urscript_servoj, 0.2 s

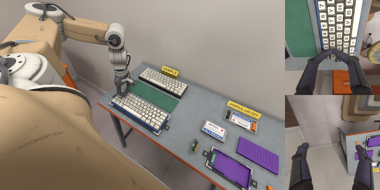R joints -24 132 19 115 -62 28 49, 326 -426 220, 0 0 -100, 0 100 0, 126, tips 0 -74 146, 0 74 147. L joints 93 74 -109 112 -74 -6 140, 294 450 51, 0 0 -100, -98 -22 -1, 0, tips 0 7 146, 0 -5 146. Torso joints 554. Base. Head 48 50. Camera 69 57 569, 43 48 -77, 74 -67 0
servoj([-0.4260, 2.3021, 0.3375, 2.0153, -1.0749, 0.4898, 0.8595]) # right
rq_move(0) # right
set_thumb([0.000, -0.074, 0.146]) # right
set_index([0.000, 0.074, 0.147]) # right
servoj([1.6296, 1.2883, -1.9063, 1.9616, -1.2940, -0.1039, 2.4501]) # left
rq_move(255) # left
set_thumb([0.000, 0.007, 0.146]) # left
set_index([0.000, -0.005, 0.146]) # left
set_torso([0.554])
set_base([0.000, 0.000, 0.0000])
set_head([0.8369, 0.8742])

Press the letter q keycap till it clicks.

servoj([-0.4288, 2.3046, 0.3390, 2.0125, -1.0741, 0.4914, 0.8596]) # right
servoj([1.6004, 1.2797, -1.9160, 1.9436, -1.2605, -0.1180, 2.4376]) # left
rq_move(254) # left
set_thumb([0.000, -0.001, 0.142]) # left
set_index([0.000, 0.006, 0.141]) # left
set_base([0.000, 0.000, 0.0001])
set_head([0.8350, 0.8732])
